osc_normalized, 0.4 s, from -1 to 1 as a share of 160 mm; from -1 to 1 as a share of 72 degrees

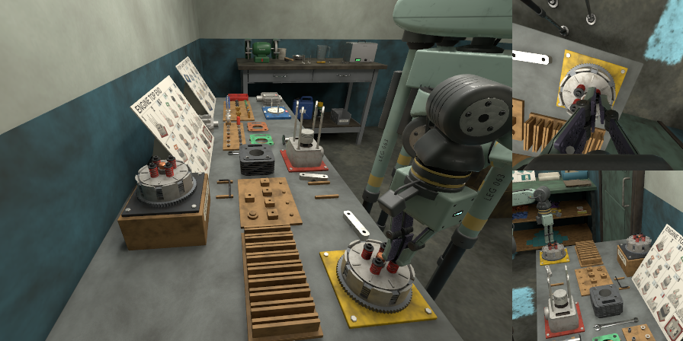R 531 69 105, 0 -1 -100, 34 94 0, 5. Base. Camera 903 116 431, -58 -64 -51, -75 67 1

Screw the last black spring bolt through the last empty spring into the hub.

[0.000, 0.000, 0.000, 0.000, -0.001, -0.002, 0.67, 0.000, 0.000, 0.000]
